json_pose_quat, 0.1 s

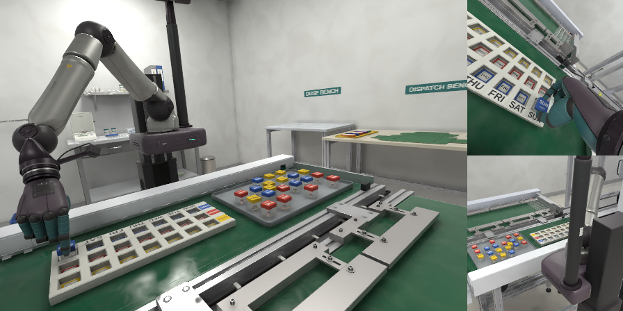R 513 -386 40, 0 0 -100, 100 -1 0, 15, tips 16 27 124, 16 68 125, 6 45 62, -10 43 56, -22 41 51. Base. Camera 1067 -345 286, -80 56 -21, 59 81 -8
{"arm": {"position": [0.513, -0.386, 0.040], "rotation": [0.002, 0.710, 0.705, -0.001], "gripper": 0.015, "thumb": [0.016, 0.027, 0.124], "index": [0.016, 0.068, 0.125], "middle": [0.006, 0.045, 0.062], "ring": [-0.010, 0.043, 0.056], "little": [-0.022, 0.041, 0.051]}, "base": [0.000, 0.000, 0.000]}

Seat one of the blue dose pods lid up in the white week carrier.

{"arm": {"position": [0.513, -0.386, 0.039], "rotation": [0.001, 0.710, 0.705, -0.001], "gripper": 0.019, "thumb": [0.016, 0.024, 0.124], "index": [0.016, 0.072, 0.125], "middle": [0.006, 0.045, 0.063], "little": [-0.021, 0.041, 0.052]}}
